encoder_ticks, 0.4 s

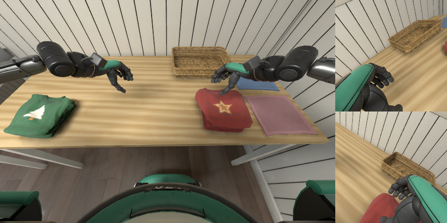R joints 112 82 -112 127 70 -40 46, 477 -210 180, 7 28 -96, 97 21 13, 52, tips 14 13 124, 21 80 125, 4 80 125, -13 81 122, -28 82 110. L joints 98 75 -96 124 68 -42 48, 490 172 182, 6 -28 -96, -96 25 -13, 52, tips 15 -13 124, 21 -80 126, 4 -80 126, -12 -81 122, -27 -83 110. Torso joints 258. Base. Head 0 49. Camera 125 -1 500, 57 0 -82, 0 -100 0
3324,2979,779,3487,2846,1596,2568,52,14,13,124,21,80,125,4,80,125,-13,81,122,-28,82,110,3158,2901,956,3461,2816,1566,2596,52,15,-13,124,21,-80,126,4,-80,126,-12,-81,122,-27,-83,110,258,0,0,2048,2047,2602

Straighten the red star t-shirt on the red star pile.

3324,2978,779,3489,2844,1595,2571,52,15,13,124,21,80,125,4,79,125,-13,80,122,-27,82,109,3157,2903,956,3461,2818,1567,2594,52,15,-13,124,21,-80,126,4,-79,126,-12,-81,122,-27,-83,110,258,9,-103,2048,2047,2601
